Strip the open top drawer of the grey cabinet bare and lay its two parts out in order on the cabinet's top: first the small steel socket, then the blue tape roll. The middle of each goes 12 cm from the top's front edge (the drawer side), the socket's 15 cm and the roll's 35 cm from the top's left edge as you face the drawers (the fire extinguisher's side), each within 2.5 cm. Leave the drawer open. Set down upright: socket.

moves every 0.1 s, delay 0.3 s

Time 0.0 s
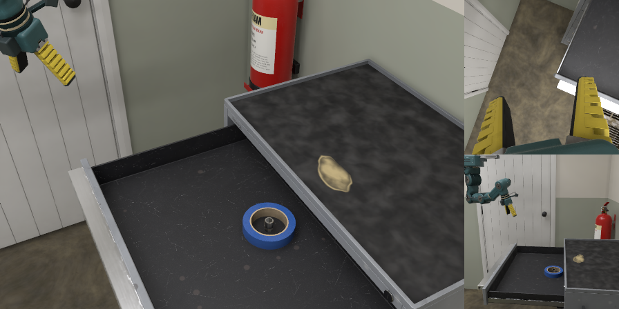C540 R407632470512596526591500458092e332605472

hold
B502500500
B507500500
B515500500
B523500500
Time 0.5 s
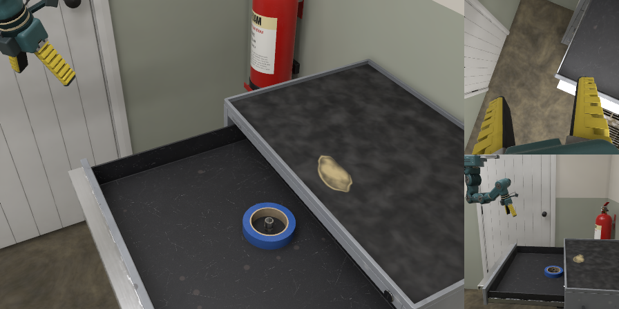C540 R407632470512596526591500458092e332605472

B530500500
B536500500
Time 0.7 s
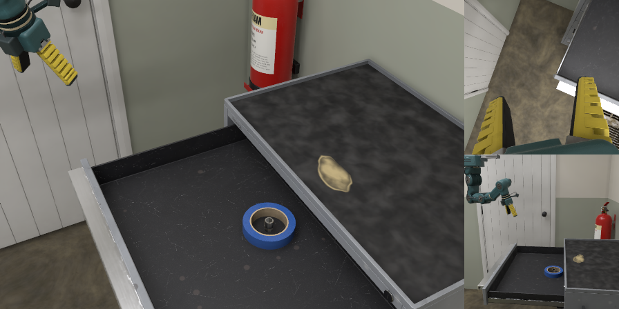C540 R408632470512596526591500458092e333605473

B542500500
B548500500
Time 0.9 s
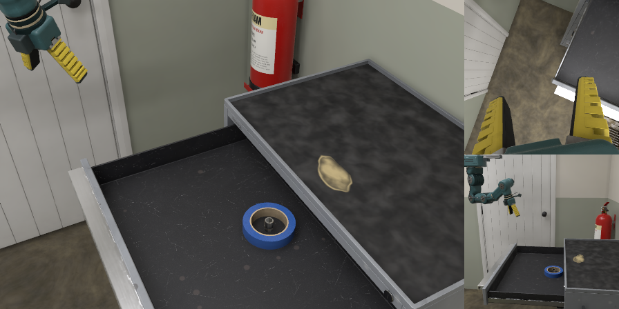C540 R414632473513596526591499458092e337605475

B553500500
B557500499
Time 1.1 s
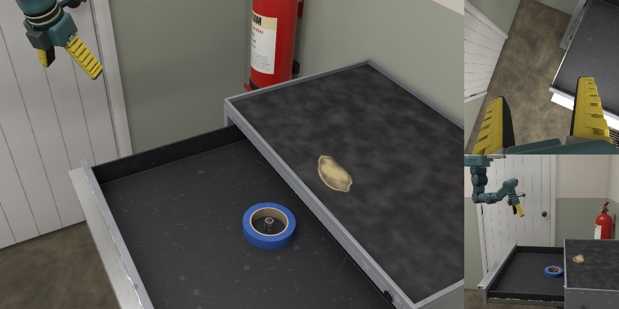C540 R421632477513596526591499458092e344605478

B561500499
B565500500
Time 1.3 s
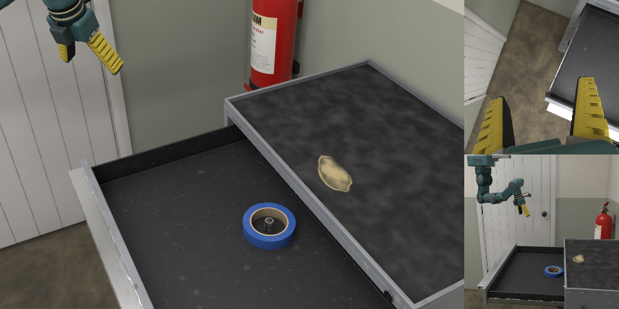C540 R431632482513596526591499458092e354605483

B567500500
B569500500
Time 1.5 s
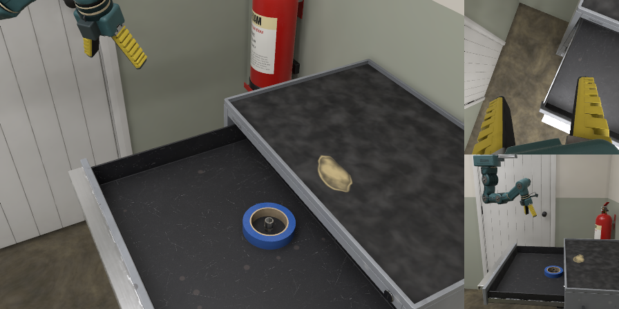C540 R443632488513596526591499458092e365605489

B570500500
B570500500
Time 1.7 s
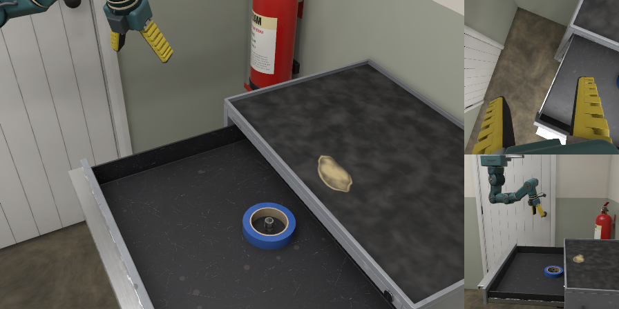C540 R456632495513596526591499458092e378605495

B569500500
B568500500
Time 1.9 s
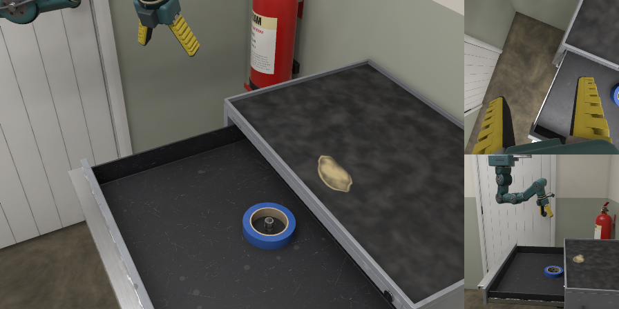C540 R470632502513596526591499458092e391605503

B566500499
B563500499
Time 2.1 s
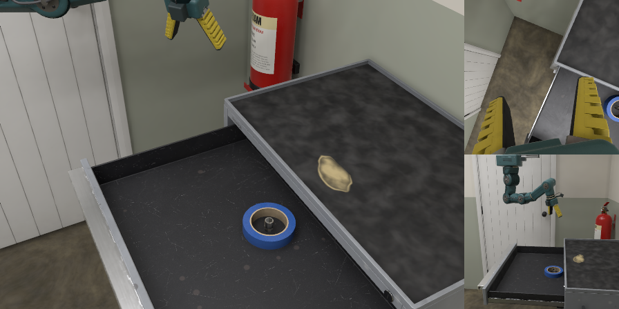C540 R484632509513596526591499458092e405605510

B559501500
B555501500
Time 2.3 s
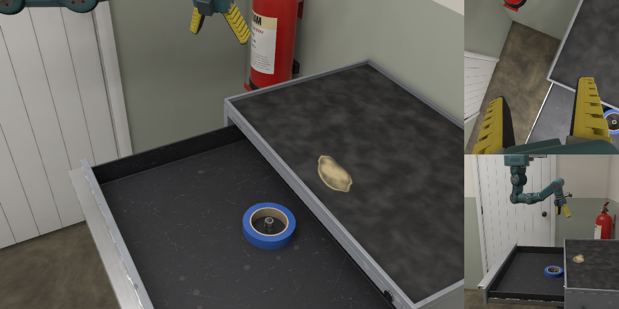C540 R497632516513596526591499458092e419605517

B551500500
B545500500
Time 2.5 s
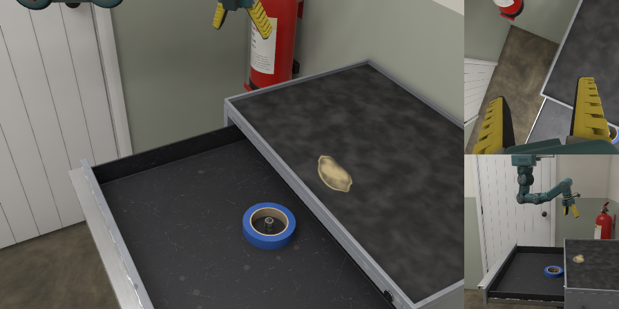C540 R509632522513596526591499457092e432605523

B539500500
B533500500
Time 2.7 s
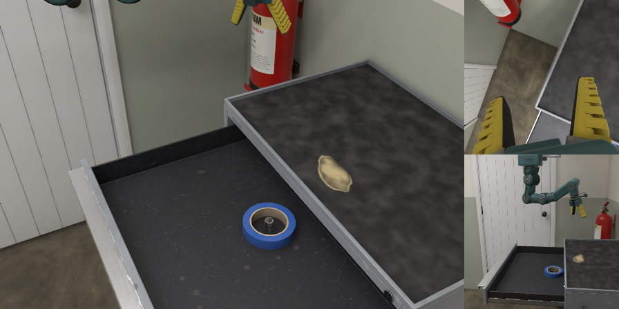C540 R520632528513596526591500457092e443605529

B526500500
B518500500
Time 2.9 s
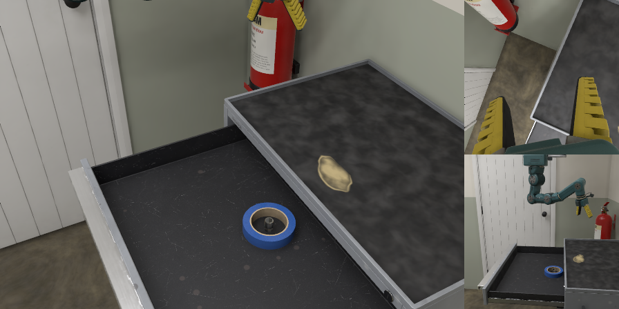C540 R529631532513596526591500458092e452605534

B511500500
hold
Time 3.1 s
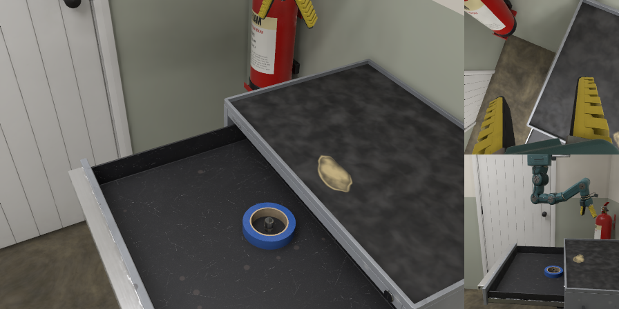C540 R535631536513596526591500458092e459605537

hold
hold
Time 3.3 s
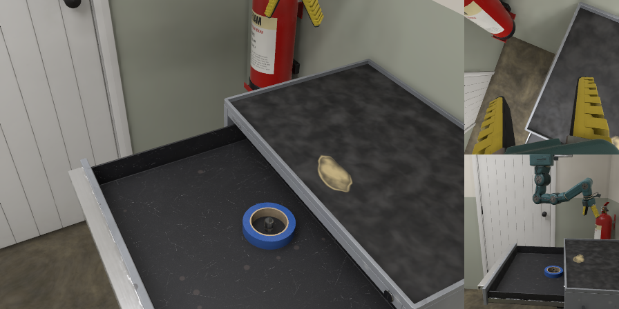C540 R538631537513596526591500458092e463605539

R497504489500506499495
R493507477500511499487
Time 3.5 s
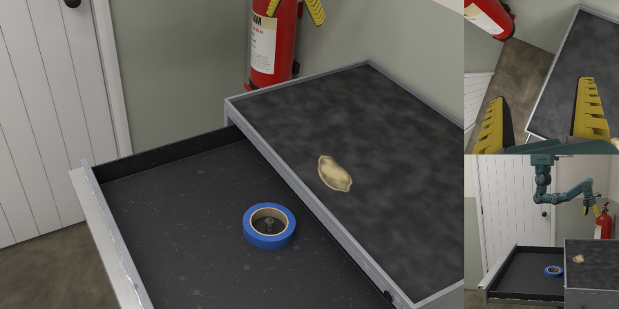C540 R538632537513596526591500458092e464605540

R488511469501515499500
R488512465501517498490
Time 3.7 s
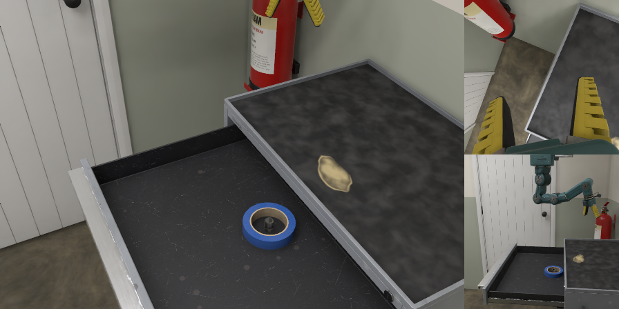C540 R538632537513596526590499456092e463605540

R487513463500518498500
R488512462500518498488
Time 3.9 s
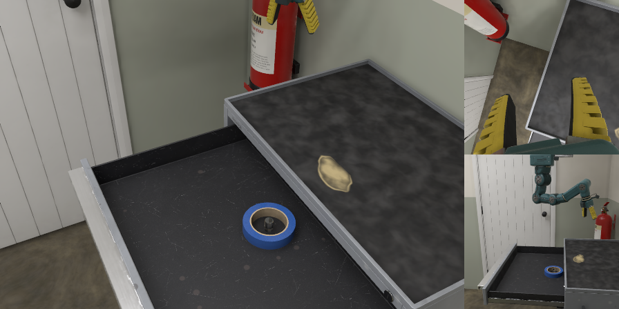C540 R536634530516596524585499448079e461606538

R486513459500518498500
R485515455500518498486
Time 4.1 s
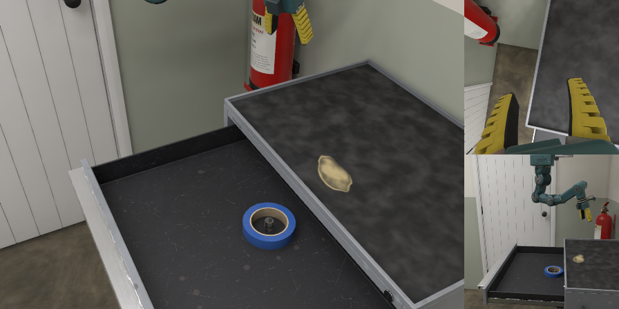C540 R533637522521595523577498436072e457608537

R484516454500518498500
R485515454500518498487
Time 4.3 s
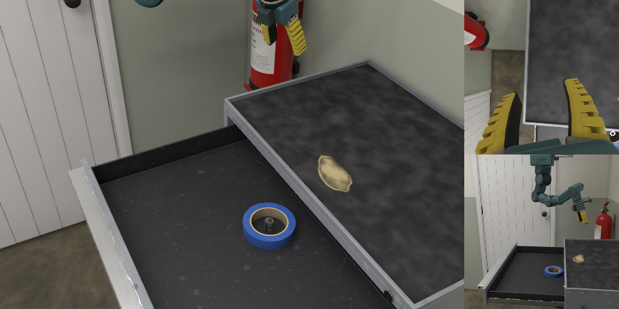C540 R531639514526595520567497426062e454609535

R485515454500518499500
R485515455500518499488
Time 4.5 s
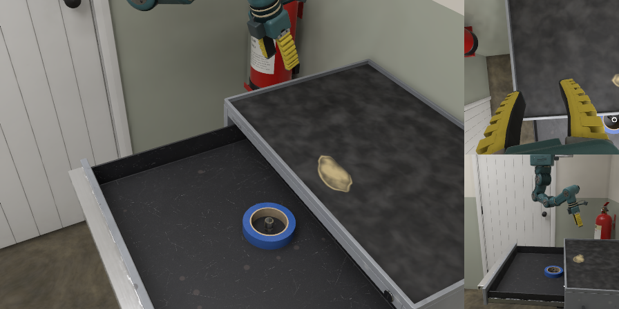C540 R527643503530594516556497418053e451611534

R485514457500519498500
R485514458500519498488
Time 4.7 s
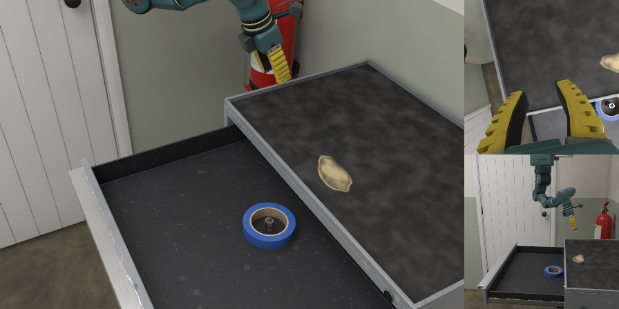C540 R524646493533594513544496410044e449612532

R486514458500518498500
R486514458499518498496
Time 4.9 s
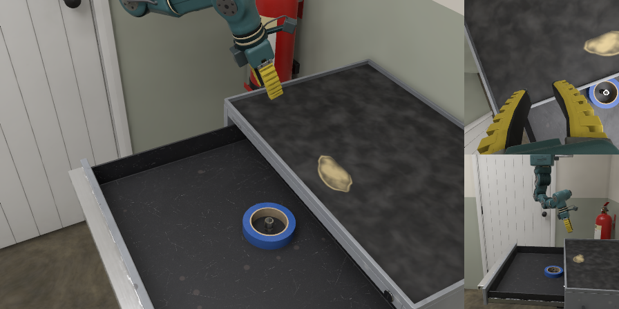C540 R520649483535593509531497405035e449613530

R486514457499519498500
R486514457500519498500
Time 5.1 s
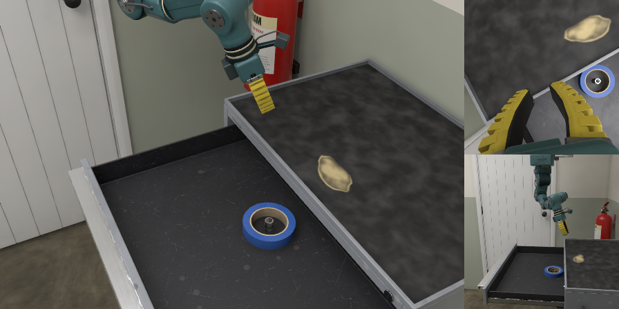C540 R517653474538593504517497402027e448614529

R487515457500518498500
R489518459500518499500
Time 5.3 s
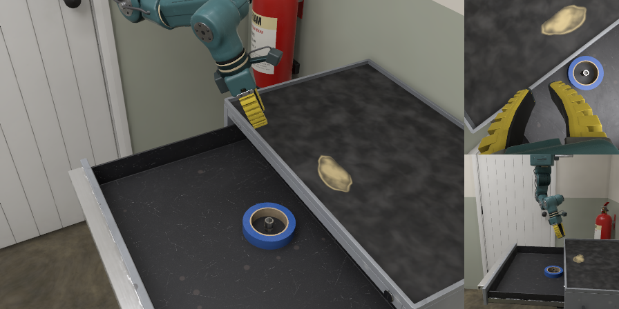C540 R514656464539592499503497400026e448615526

R495525463500519499500
R502532468499519498500
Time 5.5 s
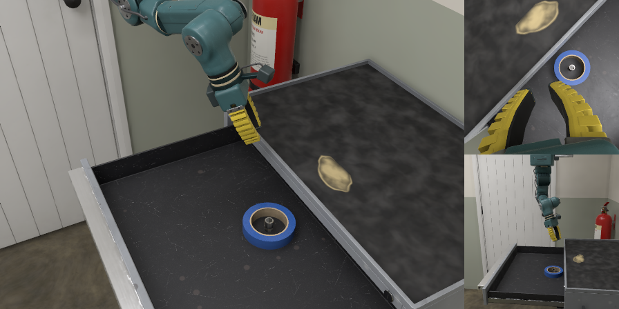C540 R511659455540591494489498401026e449616523

R509538476499518498500
R513538483499517498500
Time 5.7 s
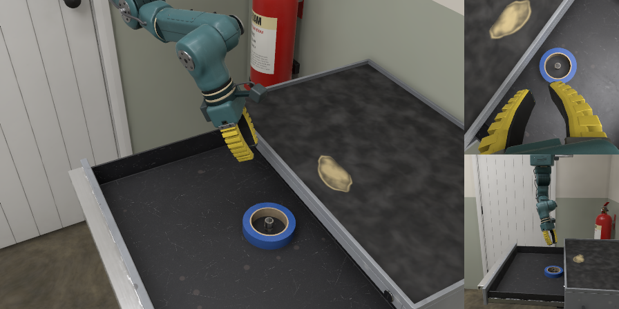C540 R509663446540591489475499403026e450616519

R513531489499514499500
R511522494499510499500
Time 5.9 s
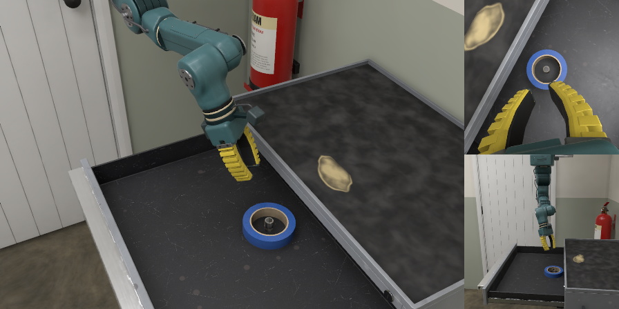C540 R510671439539591483462499408026e452617516

R507511498499505499500
Re501511501
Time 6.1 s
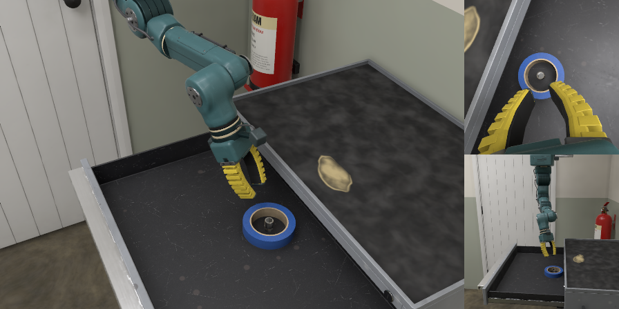C540 R512680436538590479451500413026e454619514

R501501501e499509502
R501500500500500500500
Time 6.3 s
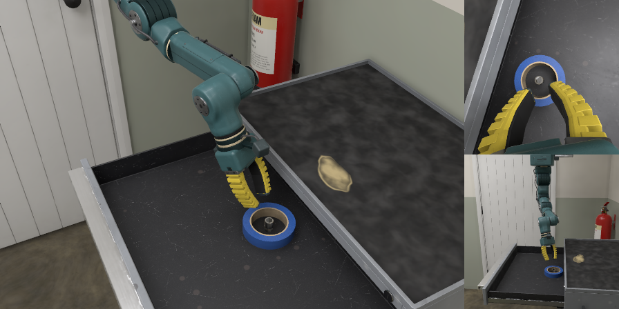C540 R514684435537590476445500416026e456620513

hold
R501500500
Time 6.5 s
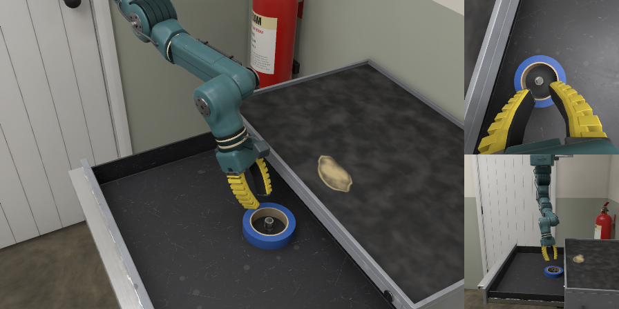C540 R514684435537590476445500416026e456621513

R504509500
R508517498
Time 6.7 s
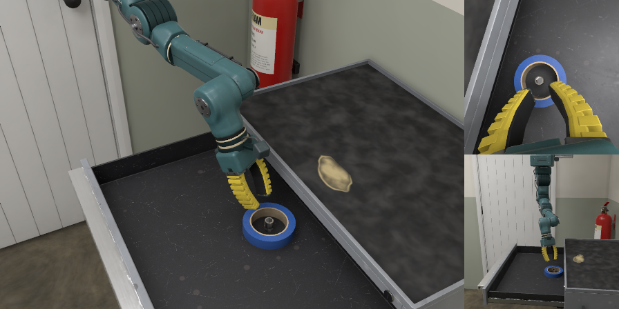C540 R514684435537590476445500417026e456622513

R511521496
R511523496
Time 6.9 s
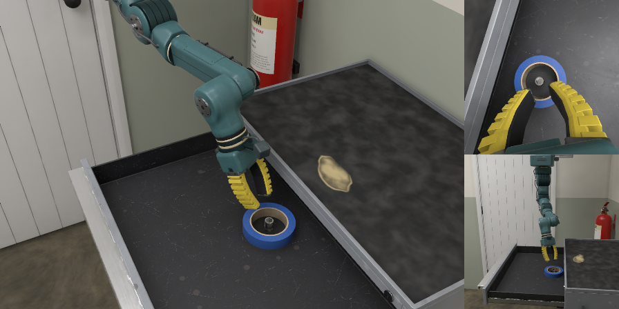C540 R515684435537590476445500417026e456622513

R509520497
R507515497
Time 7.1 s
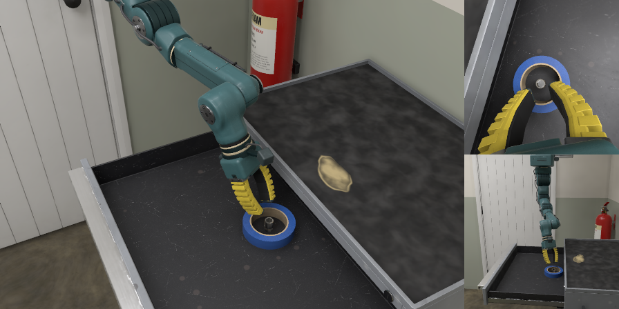C540 R517689434537590476445500416026e458622512

R505512497
R504510497
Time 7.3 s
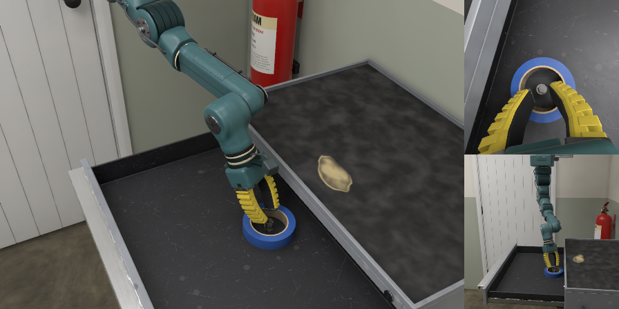C540 R519694433537590476445500416026e460622510

R504506497
R504502498
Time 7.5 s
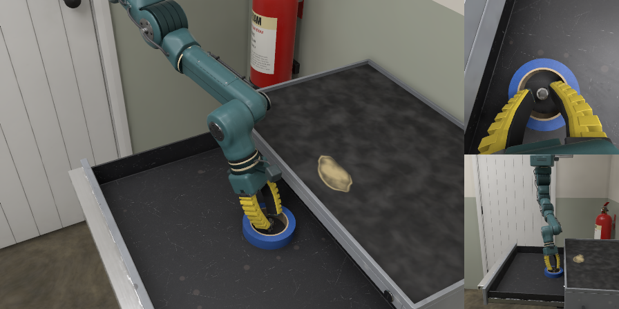C540 R521697432537590476445500416026e462622508

hold
hold
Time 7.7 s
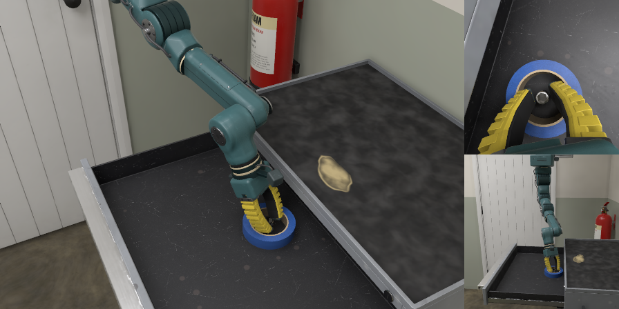C540 R522699432537590476445500416026e464622507

hold
R500500499
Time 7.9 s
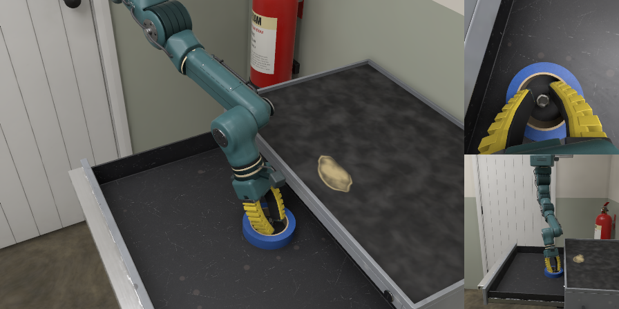C540 R522699431537590476445500416026e465621506

hold
R500500500500500500481
hold
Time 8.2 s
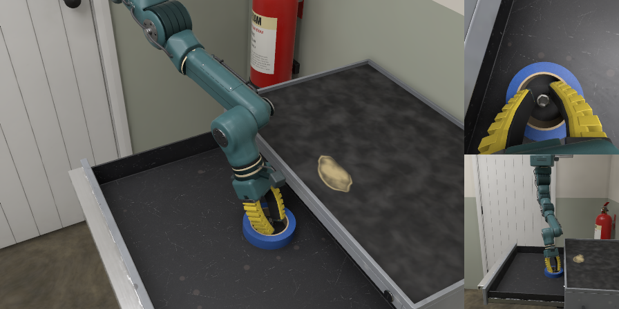C540 R522699431537590476445500416026e465621506

hold
hold
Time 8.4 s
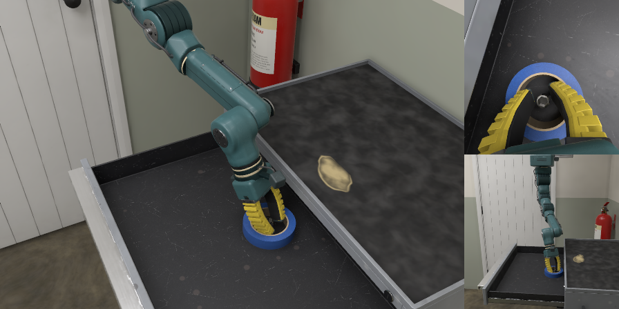C540 R522699431537590476445500416026e465621506

hold
hold
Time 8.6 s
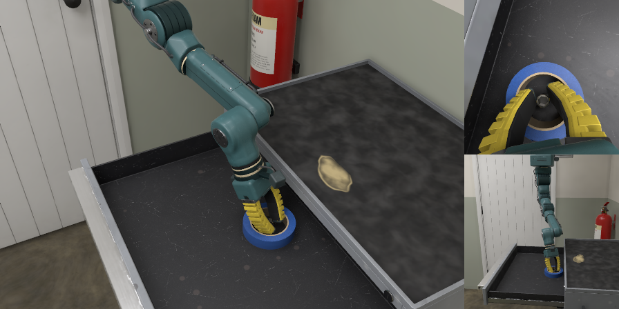C540 R522699431537590476445500416016e465621506

R500499500
R498491499500500500496
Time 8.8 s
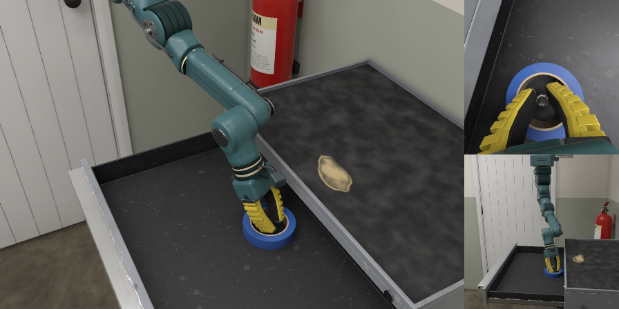C540 R522699431537590476445500416014e465621506

R497481499
R495472500
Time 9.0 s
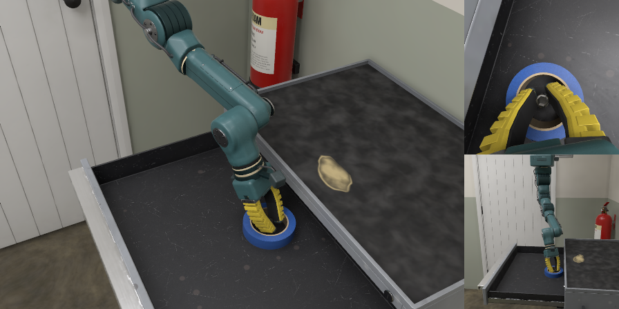C540 R522699431537590476445500416014e465621506

R495465503
R494460507
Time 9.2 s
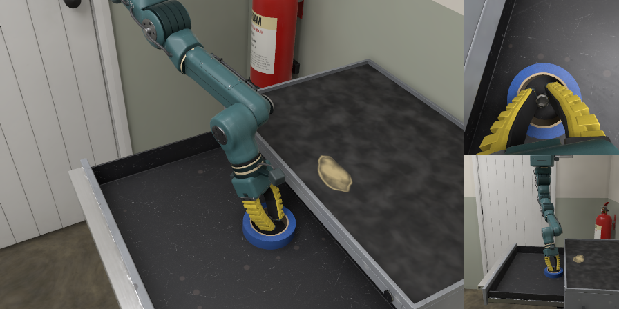C540 R522696431537590476445500416014e464621506

R494458511
R493460513
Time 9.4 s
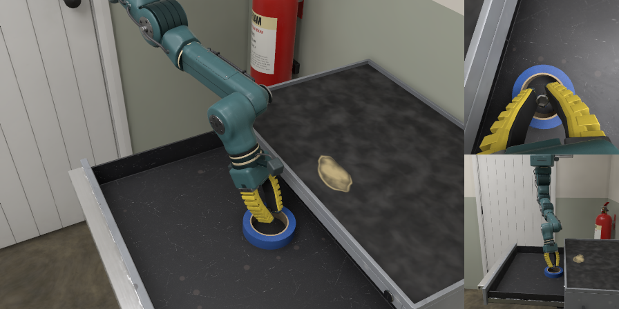C540 R521689431537590475445500417014e462621508

R494464513
R495473510
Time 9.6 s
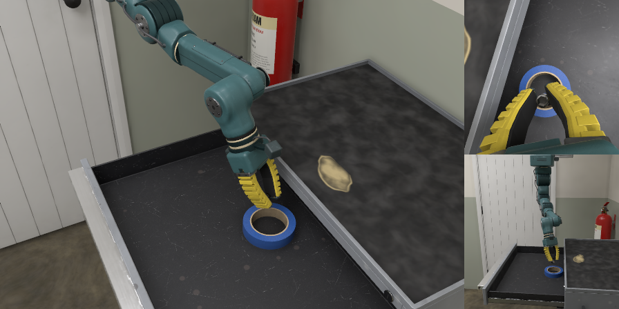C540 R519680433537589475445500417014e460620511

R497482507
R499491503
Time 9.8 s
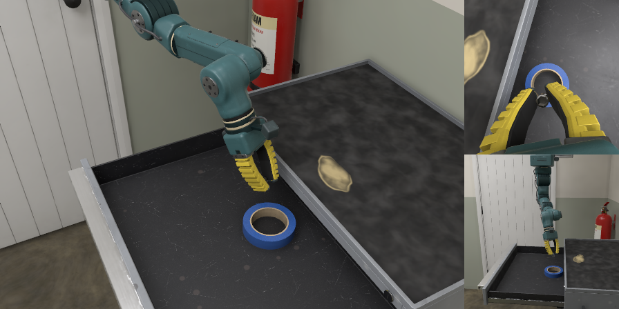C540 R518672436537589475445500417014e457620514

R500497501
hold
